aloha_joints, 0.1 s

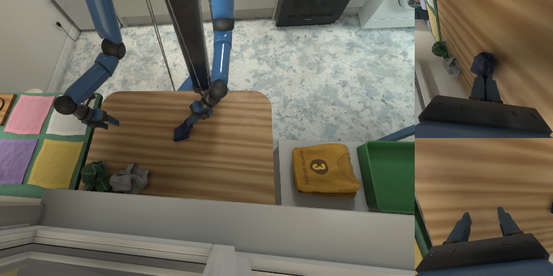R joints 21 17 85 11 -108 -30, 498 -331 230, -4 21 -98, -21 96 21, 60. L joints -1 -9 98 44 -65 10, 468 66 207, 40 -64 -66, -15 66 -73, 7. Torso joints 717. Base. Camera 812 276 1028, -31 -14 -94, -8 99 -12
[-0.024, -0.154, 1.711, 0.765, -1.131, 0.170, 0.08, 0.360, 0.289, 1.478, 0.188, -1.878, -0.525, 0.64, 0.717, 0.000, 0.000, 0.000]

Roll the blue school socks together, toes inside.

[0.014, -0.146, 1.650, 0.841, -1.125, 0.112, 0.07, 0.360, 0.289, 1.479, 0.187, -1.878, -0.525, 0.64, 0.717, 0.000, 0.000, 0.000]
